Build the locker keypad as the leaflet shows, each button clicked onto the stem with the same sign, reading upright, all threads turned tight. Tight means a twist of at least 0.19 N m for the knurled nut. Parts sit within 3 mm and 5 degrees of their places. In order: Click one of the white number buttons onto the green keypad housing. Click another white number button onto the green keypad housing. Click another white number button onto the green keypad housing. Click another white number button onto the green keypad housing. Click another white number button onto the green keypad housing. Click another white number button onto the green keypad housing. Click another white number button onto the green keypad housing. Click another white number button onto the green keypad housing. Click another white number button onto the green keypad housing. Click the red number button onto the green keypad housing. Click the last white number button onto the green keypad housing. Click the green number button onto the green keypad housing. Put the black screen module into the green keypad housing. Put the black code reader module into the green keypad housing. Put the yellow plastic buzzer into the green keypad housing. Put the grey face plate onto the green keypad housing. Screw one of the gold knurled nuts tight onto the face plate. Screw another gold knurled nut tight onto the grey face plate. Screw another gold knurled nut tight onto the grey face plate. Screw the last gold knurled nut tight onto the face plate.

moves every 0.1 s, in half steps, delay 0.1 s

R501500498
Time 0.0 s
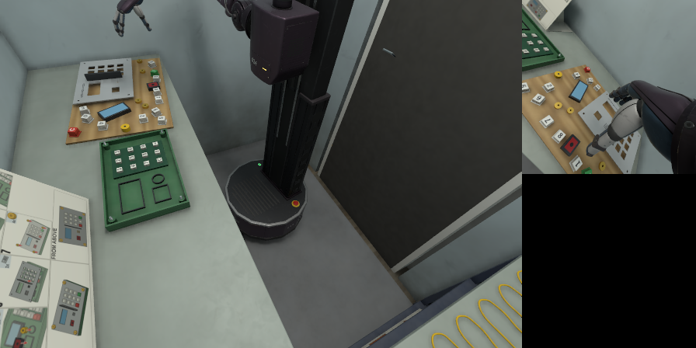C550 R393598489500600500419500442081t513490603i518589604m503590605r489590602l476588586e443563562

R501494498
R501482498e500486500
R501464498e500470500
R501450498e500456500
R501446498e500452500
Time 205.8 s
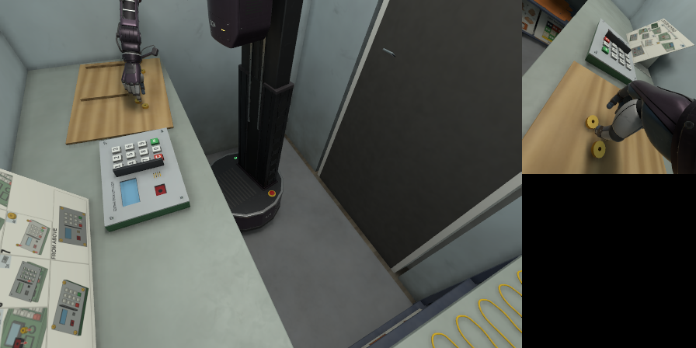C550 R393650463500600500505500400022t512515604i512564605m505536562r492534556l482533550e383575544

R502546499
R502528499
R502516499
hold
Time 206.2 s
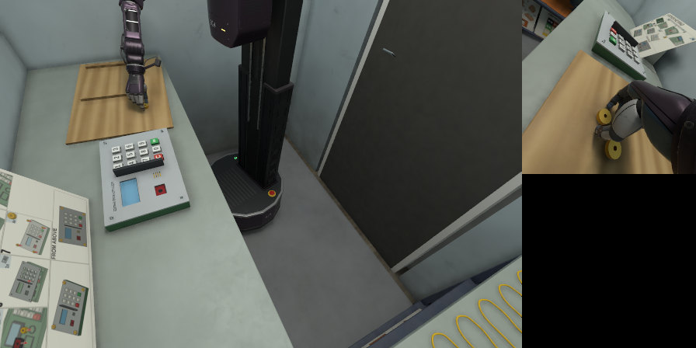C550 R393657463500600500505500400022t512515604i512564605m505536562r492534556l482533550e382578542

hold
hold
Rt500505500i500495500
hold
Rt500505500
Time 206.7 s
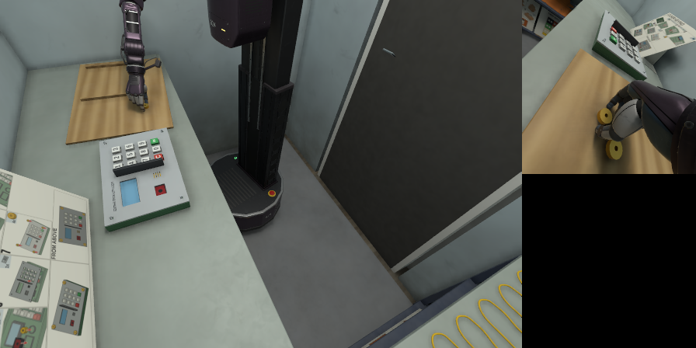C550 R393658463500600500505500400017t513518604i513561605m505536562r492534556l482533550e383578542

Rt500504500i500495500
Rt500503500
Rt500503500i500495500
Rt500499500i500499500
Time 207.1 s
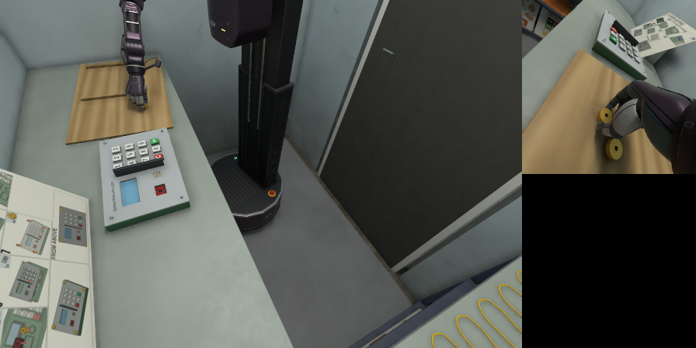C550 R393657463500600500505500400013t513521604i512557605m505536562r492534556l482533550e383578542

Rt501504499i501495499m500500499r500500499l500500499
Rt501506499i501494499m500500497r500500497l501500498
hold
R504486499t500506499i500494499m500500497l501500498
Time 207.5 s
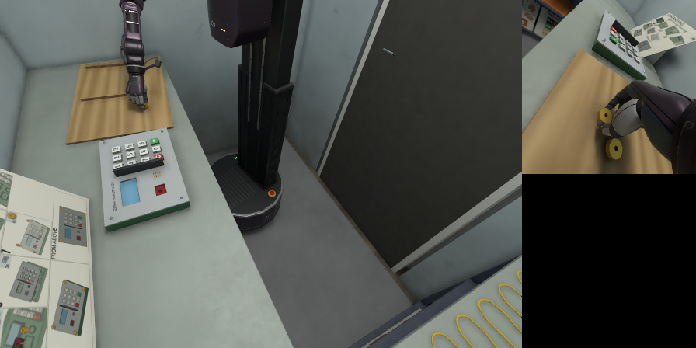C550 R393657463500600500505500400012t513522604i513556605m505536560r492534554l482533549e383578542

R504460499t500506499m500500497r500500498l500500498
R505428495r500500498l500500498
R509400487500496500500m500500498r500500498
R527404463500484500500
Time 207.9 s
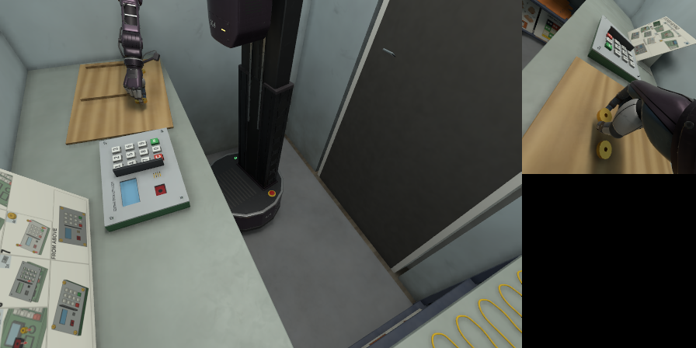C550 R393645462500600500506500400011t513522604i512556606m505537557r492534551l482533547e382573544

R547436431500470500500
R564470403500460500500i501494498m500501499r500501499l500501499e468492391
R570492393500456500500
R574498392500454500500
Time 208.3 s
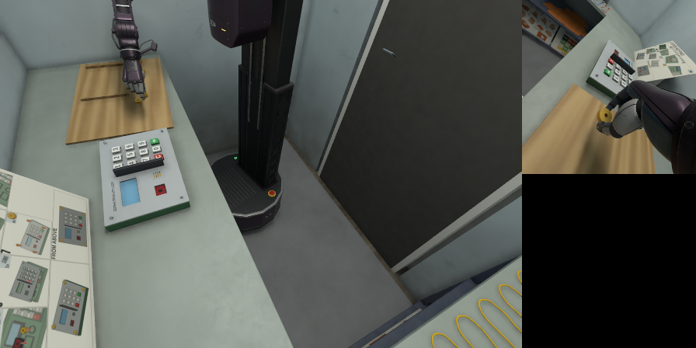C550 R404637446500600500529500404012t513522604i512556605m505537556r492534550l482534546e377570527

R574500394500454500500
R573504397500454500500
R570512400500456500500
R555526422500468500500
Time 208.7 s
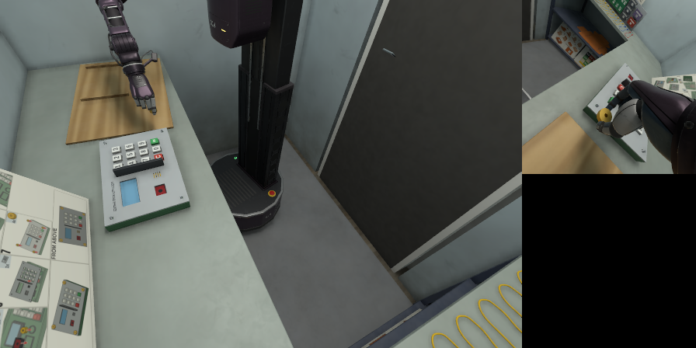C550 R417638426500600501557500418012t513522604i512556605m505537556r492534550l482534545e377571501

R532544458498482501500e519528443
R510548491
R501536504
R501518502
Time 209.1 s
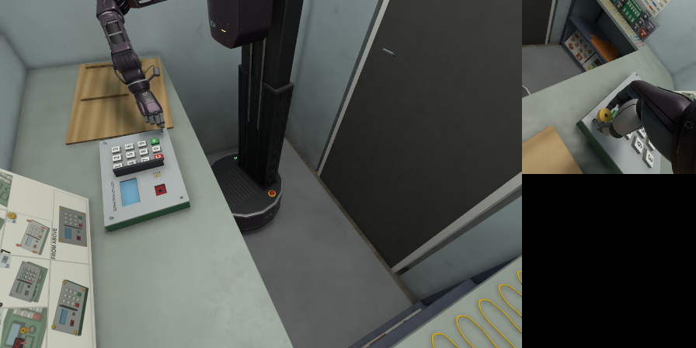C550 R421646421500600500563500422012t513522604i512556605m505537556r492534550l482534545e380576493

hold
hold
hold
hold
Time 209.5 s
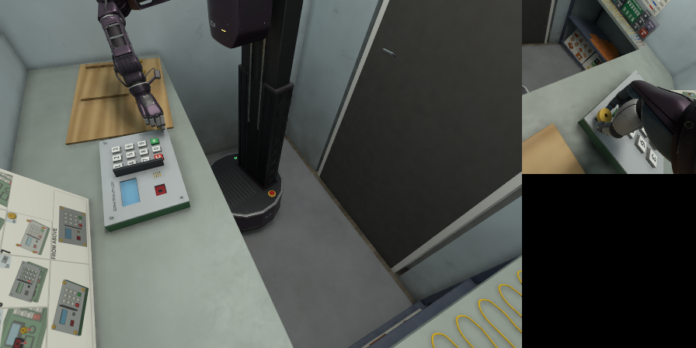C550 R421647421500600500563500422012t513522604i512556605m505537556r492534550l482534545e380577493

hold
hold
R502500501
R502502501502500499500t499506498i501494499
R502504501
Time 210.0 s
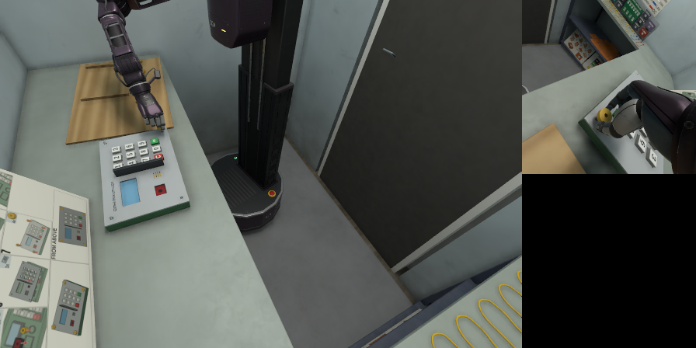C550 R421647421500600500563500422012t513522604i513556605m505537556r492534550l482534545e380577493

R502506501
R504508501
R502510499
R502508499
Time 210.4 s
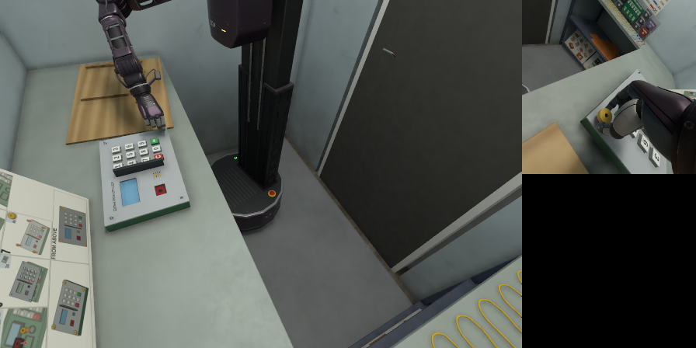C550 R421649421500600500563500422012t512523604i513556605m505537556r492534550l482534545e381578493

R502506499
hold
hold
Rt501504500i501494499
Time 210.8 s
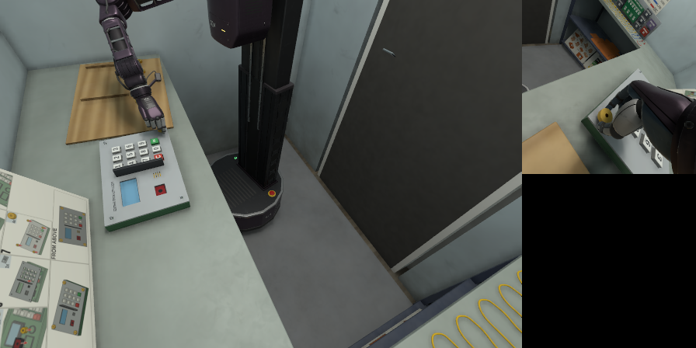C550 R421650421500600500563500422011t512523604i513557606m505537556r492534550l482534545e381578493

Ri501495499
Rm500499501
hold
hold
R502500501
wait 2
R508500527510500499500t501502500i500497500
R508502545518500499500t500499500i500499500
R498502530511500503500t500497500i500501500
R480500495496500509500t500494500i501501499
